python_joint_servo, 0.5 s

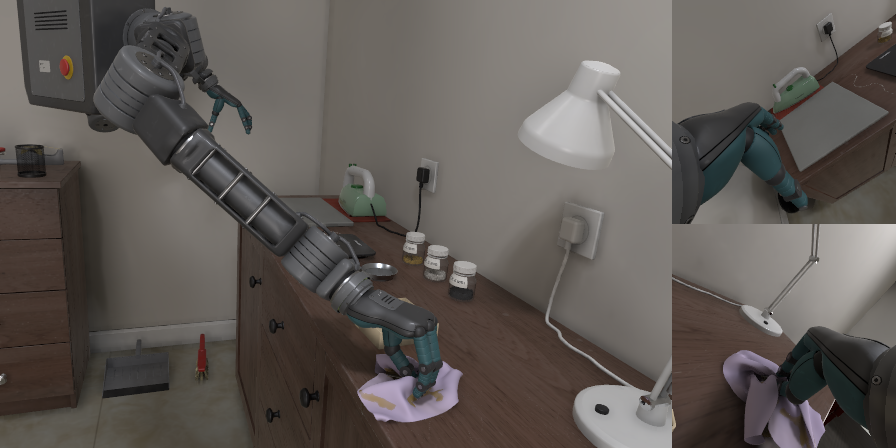R joints 108 140 -136 71 -22 -19 121, -44 -910 822, 5 -41 -91, 10 -91 41, 0, tips 14 33 123, 21 46 124, 3 44 124, -12 47 122. L joints 42 36 -43 128 47 -88 27, 454 70 1047, 0 -1 -100, -80 60 -1, 96, tips 15 12 123, 21 -106 124, 4 -106 125, -13 -107 122. Torso joints 387. Base. Camera -595 -1154 1189, 77 58 -26, 61 -79 7
right.servo_j([1.878, 2.450, -2.373, 1.233, -0.391, -0.326, 2.119])
right.gripper.move(0.000)
right.move_thumb(0.014, 0.033, 0.123)
right.move_index(0.021, 0.046, 0.124)
right.move_middle(0.003, 0.044, 0.124)
right.move_ring(-0.012, 0.047, 0.122)
left.servo_j([0.725, 0.633, -0.746, 2.228, 0.816, -1.531, 0.469])
left.gripper.move(0.096)
left.move_thumb(0.015, 0.012, 0.123)
left.move_index(0.021, -0.106, 0.124)
left.move_middle(0.004, -0.106, 0.125)
left.move_ring(-0.013, -0.107, 0.122)
torso.move(0.387)
base.move(0.000, 0.000, 0.000)

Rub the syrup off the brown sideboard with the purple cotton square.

right.servo_j([1.883, 2.462, -2.372, 1.243, -0.396, -0.330, 2.110])
right.move_thumb(0.018, 0.058, 0.113)
right.move_index(0.019, 0.031, 0.117)
right.move_middle(0.005, 0.039, 0.121)
